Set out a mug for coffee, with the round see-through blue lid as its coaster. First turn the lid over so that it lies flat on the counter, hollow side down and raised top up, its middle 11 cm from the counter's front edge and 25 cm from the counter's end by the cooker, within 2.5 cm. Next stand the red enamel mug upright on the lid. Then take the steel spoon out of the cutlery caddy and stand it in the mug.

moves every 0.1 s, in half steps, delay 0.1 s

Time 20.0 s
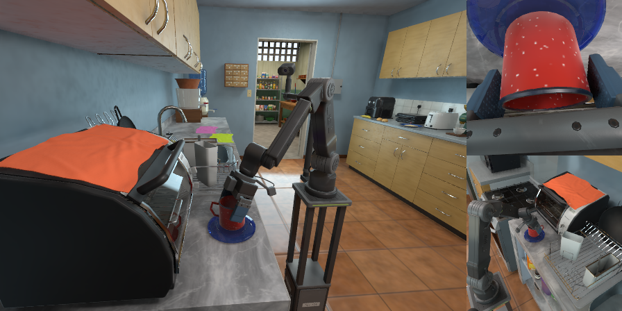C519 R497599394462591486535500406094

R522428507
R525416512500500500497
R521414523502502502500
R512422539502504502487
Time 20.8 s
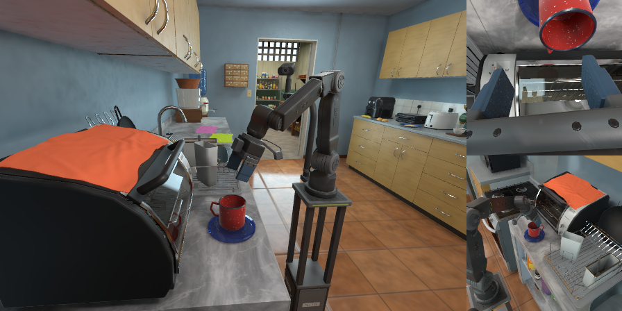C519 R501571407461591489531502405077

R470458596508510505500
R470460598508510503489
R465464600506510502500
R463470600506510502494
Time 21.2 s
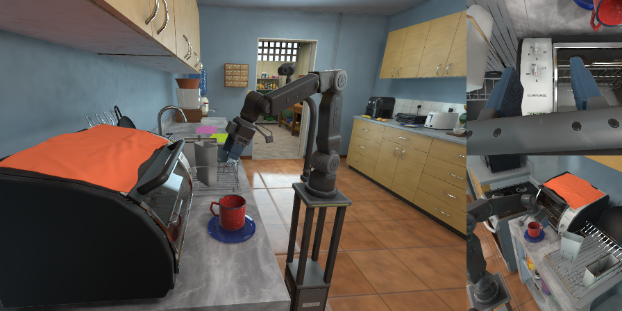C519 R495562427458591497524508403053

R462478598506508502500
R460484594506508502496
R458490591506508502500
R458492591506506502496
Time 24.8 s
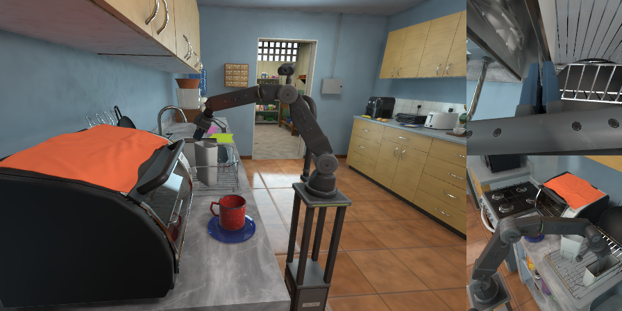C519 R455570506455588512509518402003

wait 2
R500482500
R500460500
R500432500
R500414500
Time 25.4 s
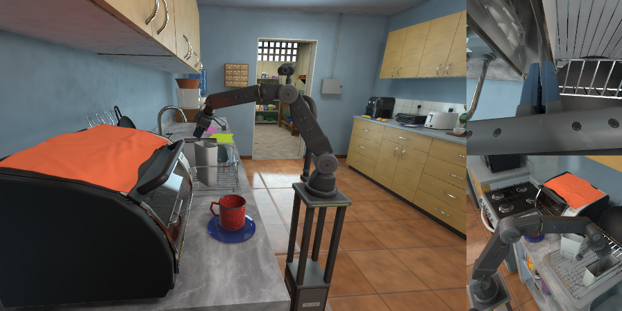C519 R455566506455588512509518402002

R500400500
R500396498
R500394498
R502396496498500500500
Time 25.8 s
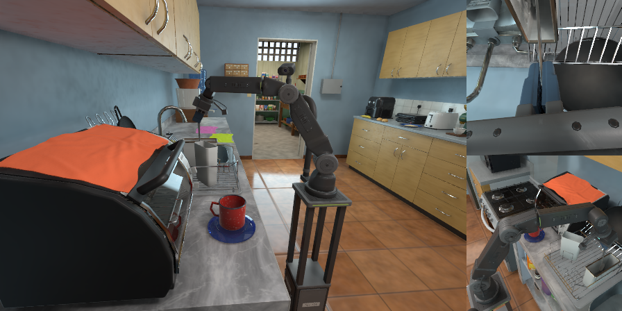C519 R455546506455588512509518402002

R511412479494500500500
R523434455488500499500
R537456430480500499500
R548470415476500498500
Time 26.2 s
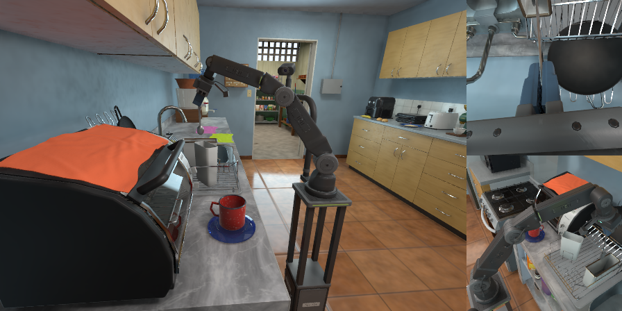C519 R457528501455589509509514401002

R552480405474498498500
R552484403472498498500
R550490401474500496500
R549496399476500496500
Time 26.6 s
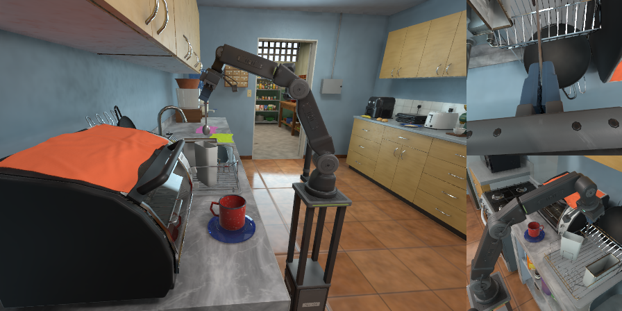C519 R468523482456590492509496401002

R547504401476500496500
R544512405478500499500
R540520408480500499500
R538524408482498497500
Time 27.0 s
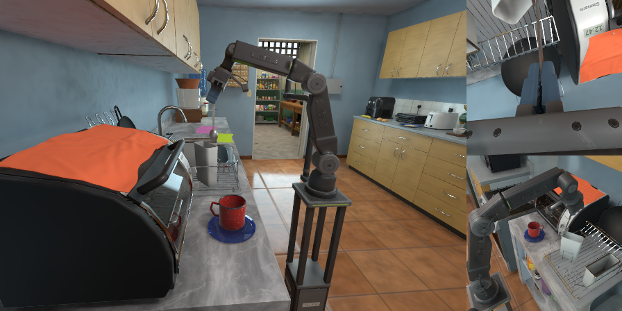C519 R477524462458588477509479403002

R536530408484498497500
R536536408484500499500
R536540408484500499500
R536540408484500499500
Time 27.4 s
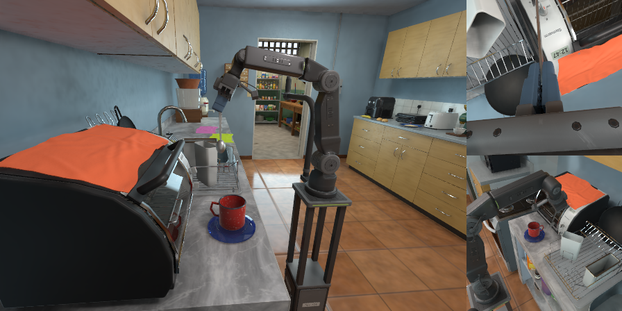C519 R485530442459585467509467406002

R532542410486500497500
R528544416488500497500
R523548421492498499500
R517552427494498500500
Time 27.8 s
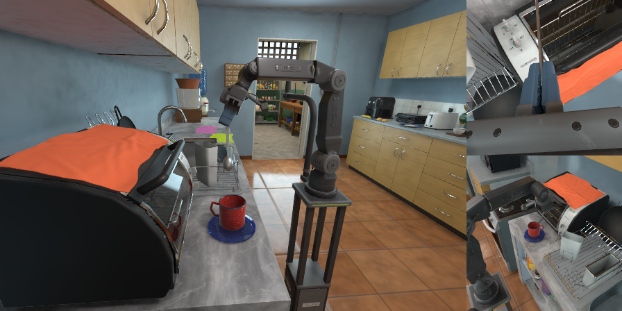C519 R492539424460582459508458409002

R510550439
R505540454
R502522476
hold
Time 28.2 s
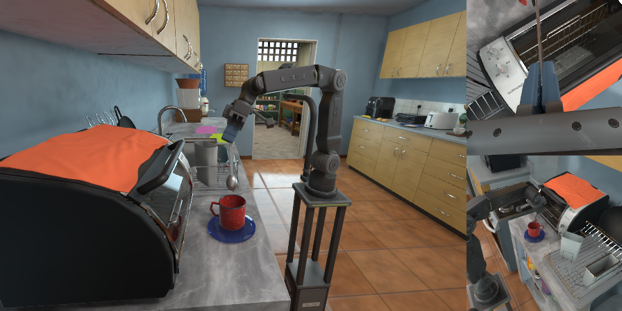C519 R494549411460581457508456411002

R500500500
hold
hold
R500528500
R500558498
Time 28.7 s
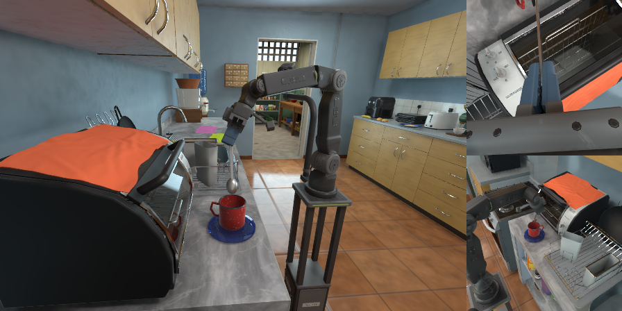C519 R494550410460581456509456411002

R500574498
R500570498
R502570498
R502568498
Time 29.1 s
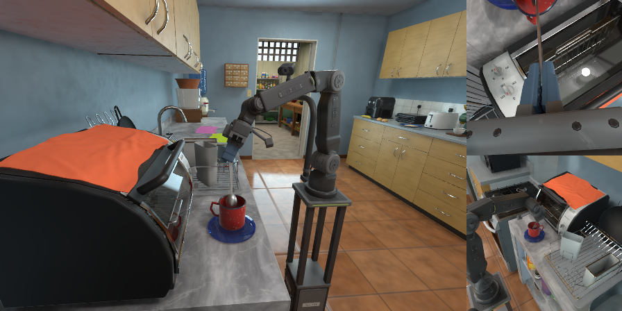C519 R494565409460581456509456411002

R500548500
R500528500
hold
hold
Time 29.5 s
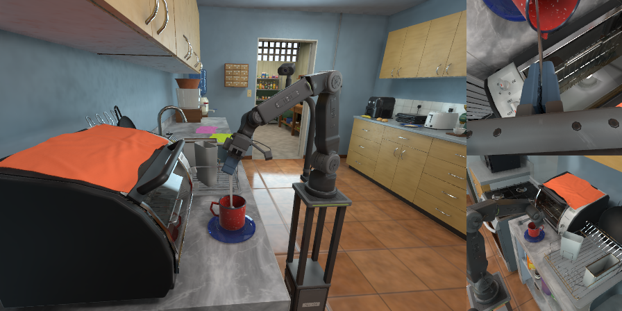C519 R494574409460581456509456411002

hold
R500500500500500500528
hold
hold
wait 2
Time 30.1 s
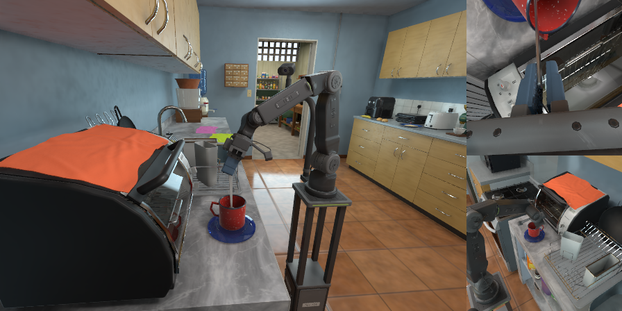C519 R494574409460581456509456411014

hold
hold
hold
R502488506
R503466518
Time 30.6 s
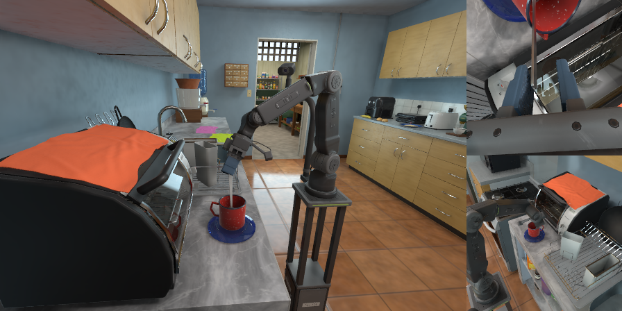C519 R494574409460581456509456411030

R508440531500500500505
R514422539
R521412543500500500511
R529412546
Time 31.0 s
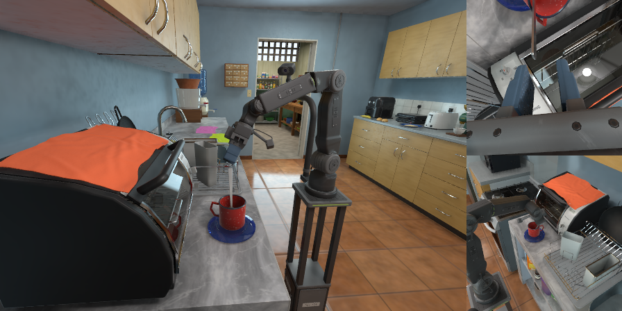C519 R496563415460581456509456411030

R531420542500500500515
R530434534
R521456523
R509480511
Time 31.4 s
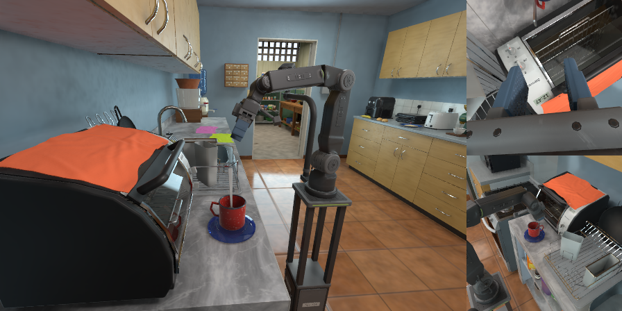C519 R502546423460581456509456411045

hold
hold
hold
hold
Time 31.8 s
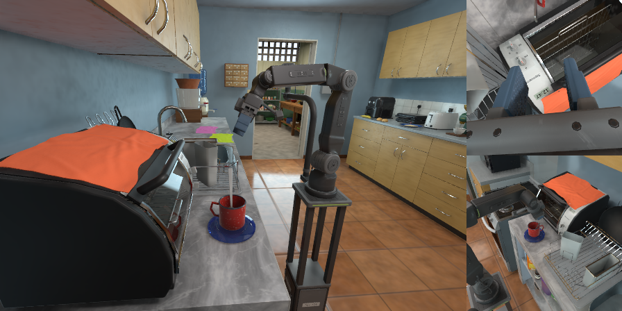C519 R503544425460581456509456411045

hold
hold
hold
hold
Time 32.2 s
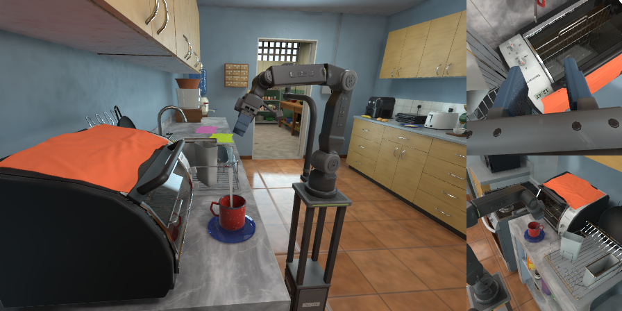C519 R503544425460581456509456411045

hold
hold
hold
hold
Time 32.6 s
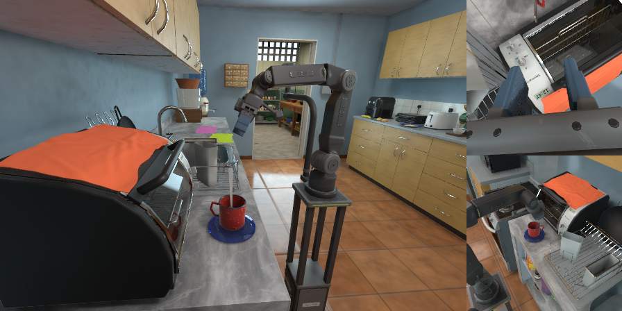C519 R503544425460581456509456411045

done
